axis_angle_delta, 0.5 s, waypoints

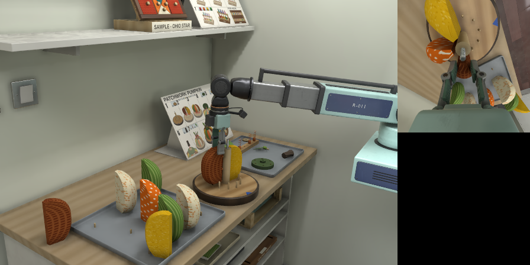R 583 350 172, 0 0 -100, -86 52 0, 29. Base. Camera -81 1462 661, 53 -79 -32, -82 -56 2

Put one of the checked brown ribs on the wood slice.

position: 0.0 0.0 -1.1; gripper: 4.4
base: 0.0 0.0 0.0
